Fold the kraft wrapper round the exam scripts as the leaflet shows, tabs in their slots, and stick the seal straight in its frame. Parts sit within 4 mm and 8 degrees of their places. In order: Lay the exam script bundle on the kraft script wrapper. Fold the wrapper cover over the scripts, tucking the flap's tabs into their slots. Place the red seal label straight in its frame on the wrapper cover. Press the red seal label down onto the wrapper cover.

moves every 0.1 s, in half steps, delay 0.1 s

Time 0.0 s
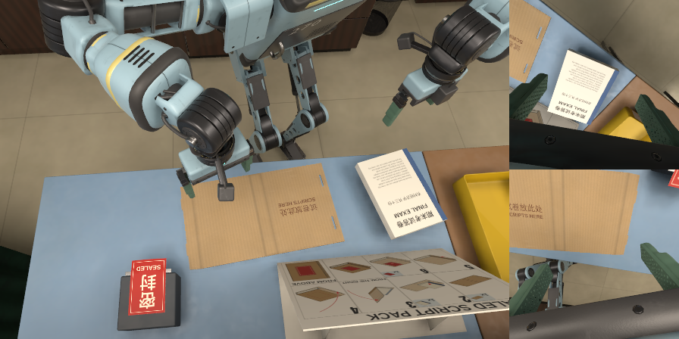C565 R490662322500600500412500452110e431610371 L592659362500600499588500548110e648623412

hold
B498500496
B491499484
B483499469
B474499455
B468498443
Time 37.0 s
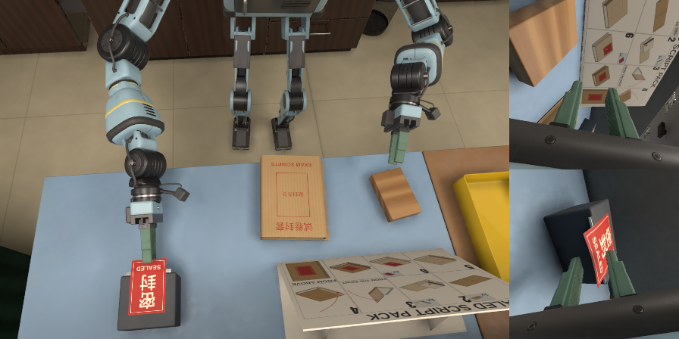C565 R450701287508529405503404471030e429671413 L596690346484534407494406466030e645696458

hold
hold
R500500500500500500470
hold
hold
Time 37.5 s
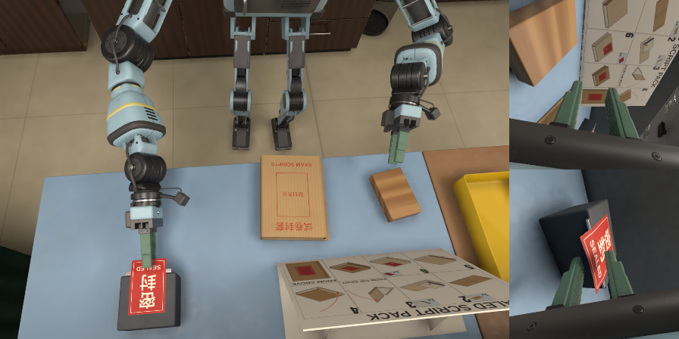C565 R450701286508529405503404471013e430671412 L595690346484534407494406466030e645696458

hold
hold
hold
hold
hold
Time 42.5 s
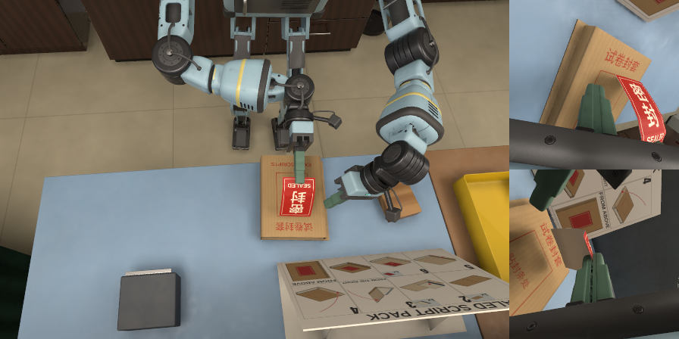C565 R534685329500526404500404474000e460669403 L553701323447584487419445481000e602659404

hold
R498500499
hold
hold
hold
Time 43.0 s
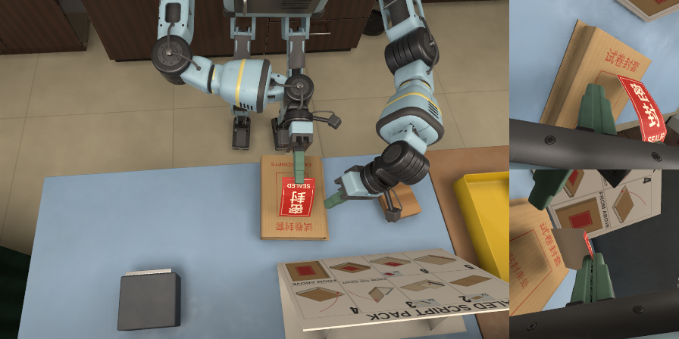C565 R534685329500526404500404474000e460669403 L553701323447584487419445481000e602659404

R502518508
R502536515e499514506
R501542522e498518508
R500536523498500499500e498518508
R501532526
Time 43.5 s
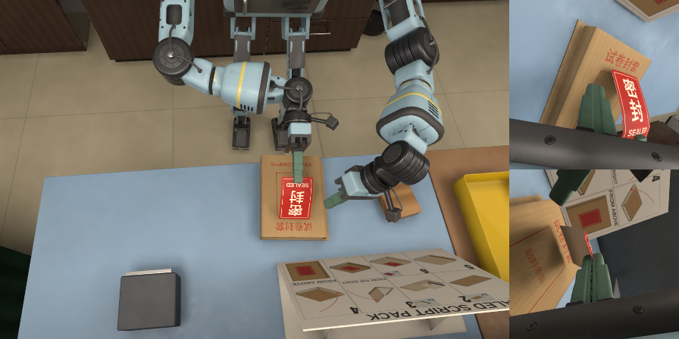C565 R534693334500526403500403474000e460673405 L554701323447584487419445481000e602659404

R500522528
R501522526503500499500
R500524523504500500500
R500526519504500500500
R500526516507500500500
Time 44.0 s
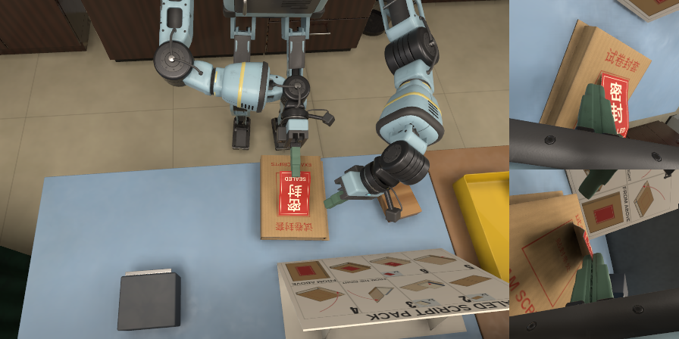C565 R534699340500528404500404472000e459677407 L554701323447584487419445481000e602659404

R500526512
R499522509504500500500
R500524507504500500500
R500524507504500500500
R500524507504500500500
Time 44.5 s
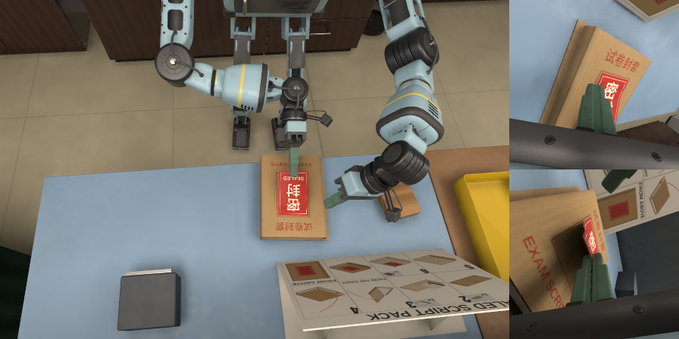C565 R534706343500533405500405467000e459680409 L553701323447584487419445481000e602659404

R500520504
R501512503
hold
R500502500
hold
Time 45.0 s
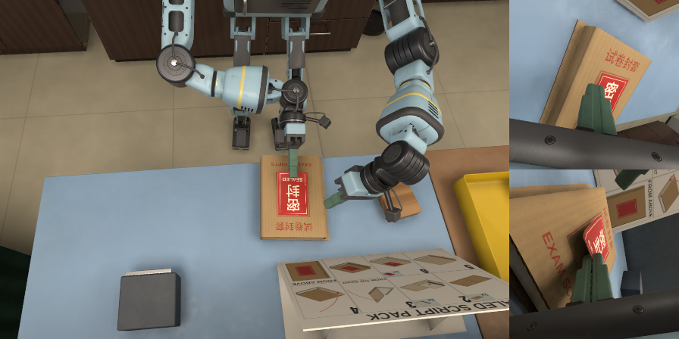C565 R534709343500534406500406466000e459681409 L553701323447584487419445481000e602659404

L496502500
L473506498
L445512497
L421516499
L414518499
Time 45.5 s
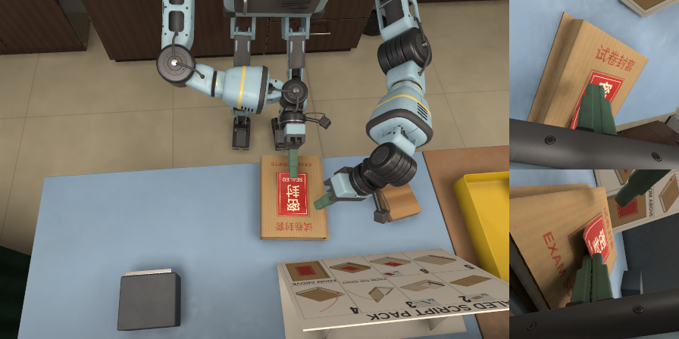C565 R534709343500534406500406466000e459681409 L543703322447584487419445481000e594659403

L431522498
L459526498
L482530499
R500498500502500501513 L496530500
R501492498 L500520500
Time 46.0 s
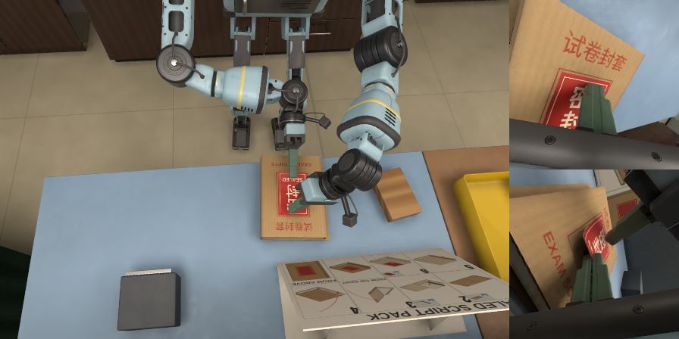C565 R534709343500534406500406466002e459681409 L533710322446583487419445481000e582658403

R501488498500500500515 L502514501501498498500
R500492500
R500496504e498494496
R500496519e497496498
R501496533503500499540
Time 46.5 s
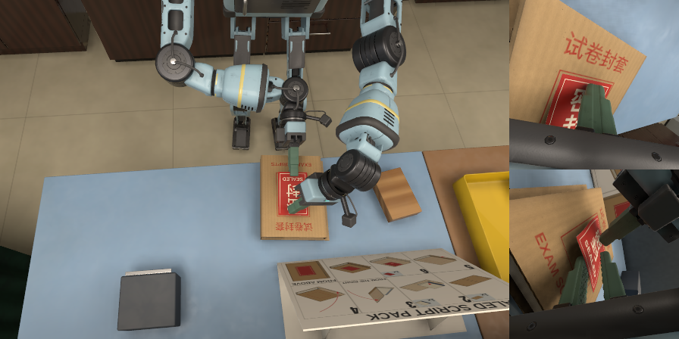C565 R534707345500534406500406466017e459680409 L533710322447584487419445480000e582658403

R497486540507500500540
R487480541513500501529
R458478542512502500500
R427476540507502500500
R413466531e413480508
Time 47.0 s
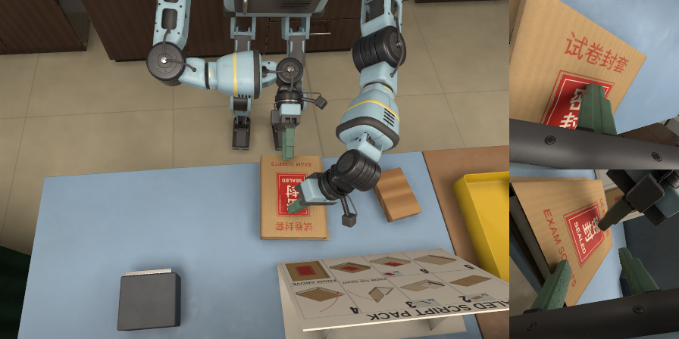C565 R526700356500540408500408460060e449679409 L533710322447584487419445480000e582658403

R410466529
R410468529
R415470528
R433476522
R451484515
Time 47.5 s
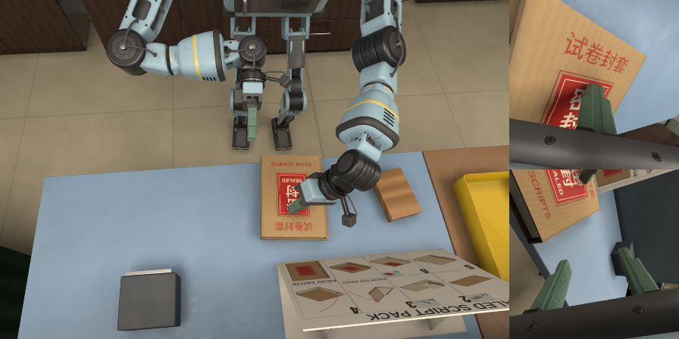C565 R504692364500540408500408460060e427674415 L533710322447584487419445480000e582658403

R474492508e474486508
hold
R499500497
hold
hold
hold
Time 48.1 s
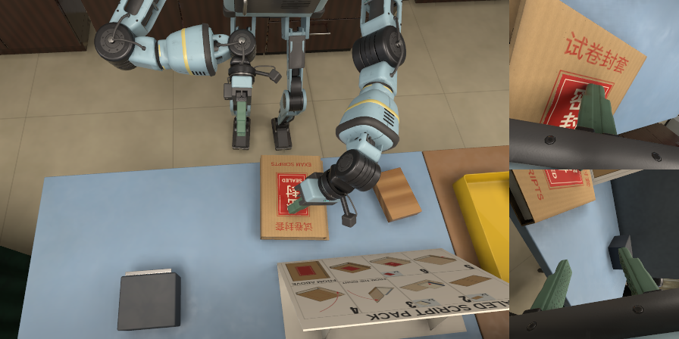C565 R500691365499540408500408460060e424672416 L533710322447584487419445480000e582658403

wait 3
L500500500
R499502497 L501490503
L500488516
L502494532
L503506530
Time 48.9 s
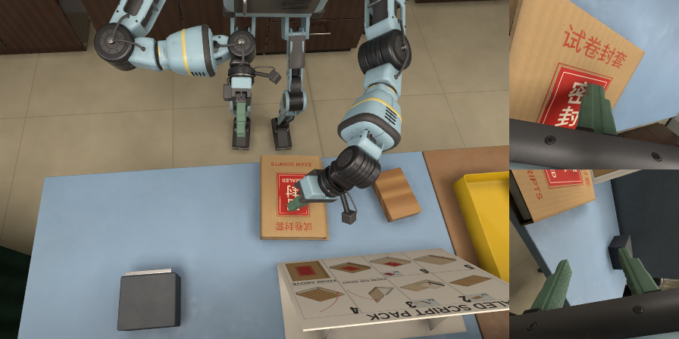C565 R500691364499540409500409460060e424672416 L533708325447584487418446480000e590663404

L502516513
L499516502
hold
L497500501
R501500498 L499492502
L498488515e525502501
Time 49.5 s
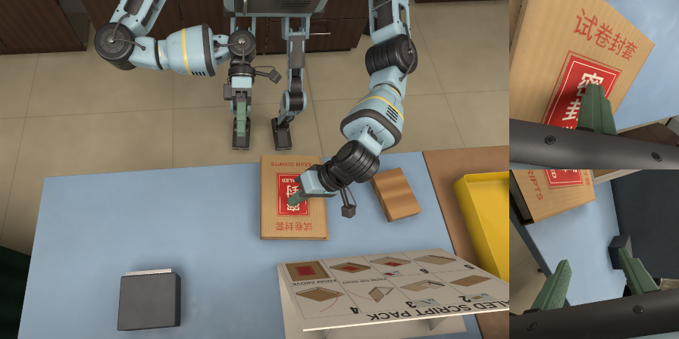C565 R500691364499540409500409460060e424672416 L533710327447584487419446480000e593665405

L500492535
L502506536
L501518517
L499516502
hold
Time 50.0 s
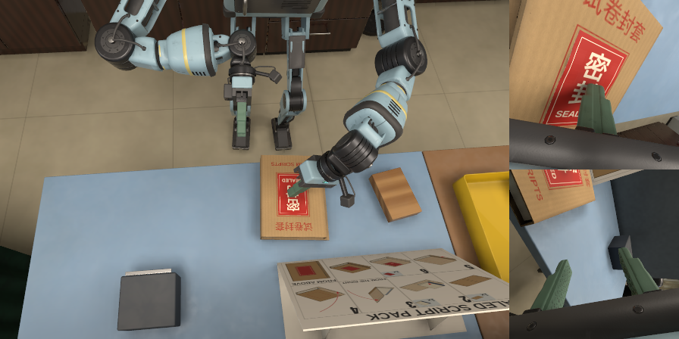C565 R500691364499540408500408460060e424672416 L533710333447584487419446480000e600669407

L498500499
L498492499
L499488513
L500490535
L502506536
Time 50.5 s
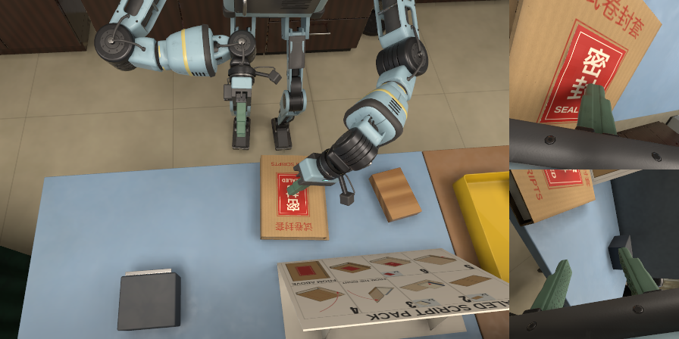C565 R500691364499540409500409460060e424672416 L533708336447584487419446480000e603670408

L501518517
L501516503
hold
L501500498
L500492500
L501488514
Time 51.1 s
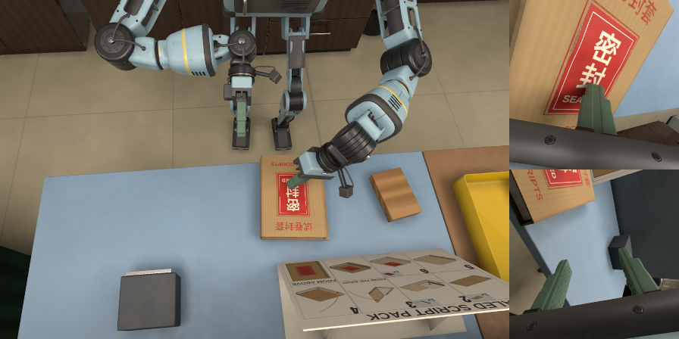C565 R500691364499540409500409460060e424672416 L533710339447584487419446480000e605672409

L500492535
L500506535
L500516516
L499516502
hold
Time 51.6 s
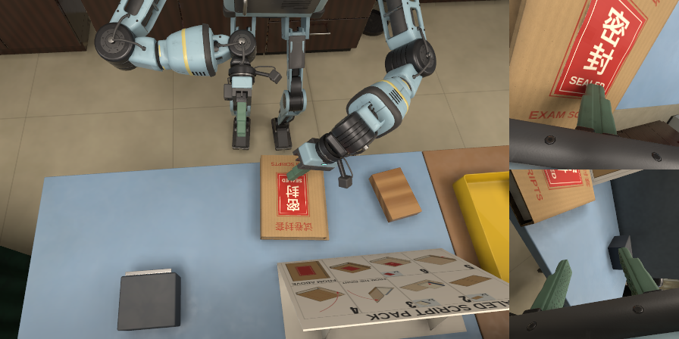C565 R500691364500540408500408460060e424672416 L533710344447584487419445480000e609675411

hold
L500498500
L501486498
L509466501
L520452502500498500540
L542450507500490500540
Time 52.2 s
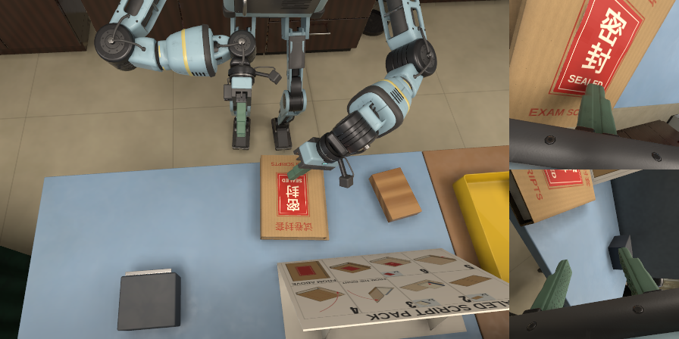C565 R500691364499540409500409460060e424672416 L534705344447584487419446480000e611673411

L565452509500480500540
L583454510500472500540e576486525
L588458513500470500528e578484529
L586458512500470500500
L582462512502470501500
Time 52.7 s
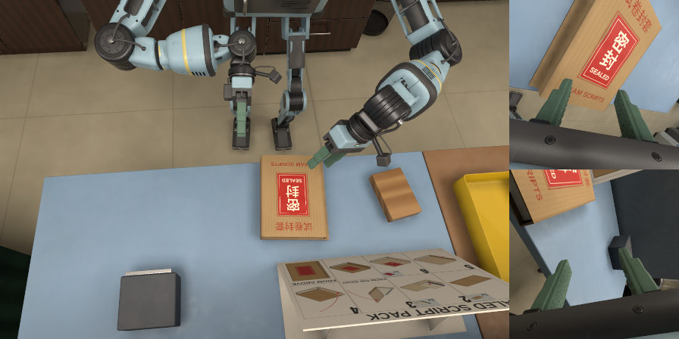C565 R500691364500540409500409460060e424672416 L554693347452584475425446462060e630669418

L568468508502476501500
L550478507501482498500
L526490504
hold
L500500500500500500500
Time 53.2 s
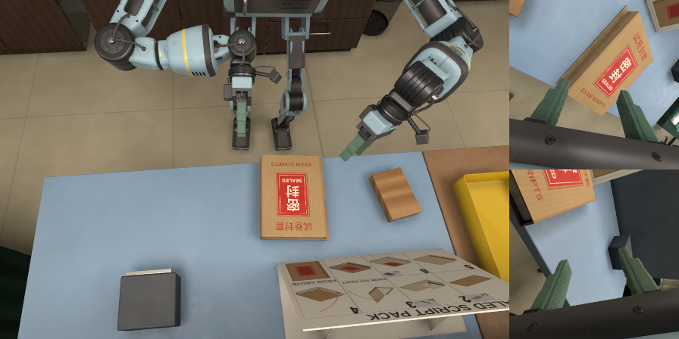C565 R500691364499540409500409460060e424672416 L567686349457584468432446450060e638667422

hold
hold
hold
hold
hold
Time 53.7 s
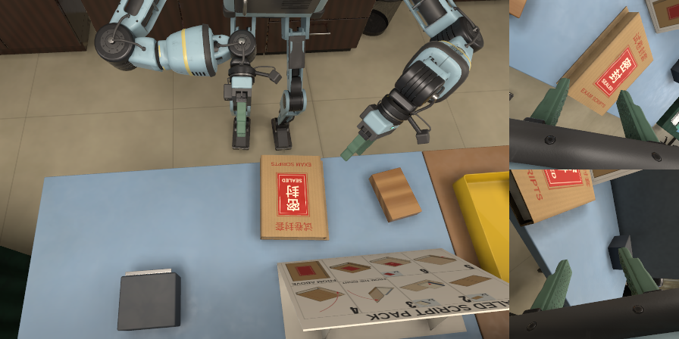C565 R500691364499540409500409460060e424672416 L567686349457584468432446450060e638667422

hold
hold
hold
hold
hold
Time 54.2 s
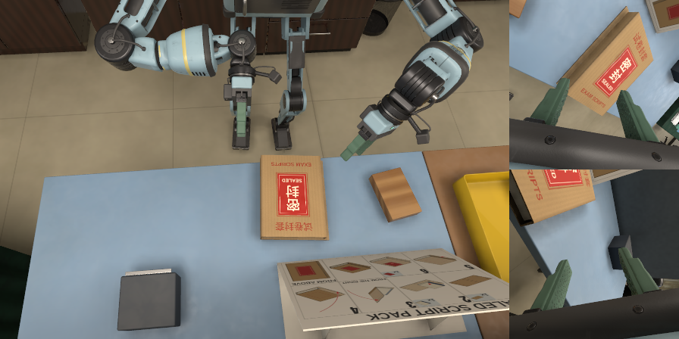C565 R500691364499540409500409460060e424672416 L567686349457584468432446450060e638667422

done
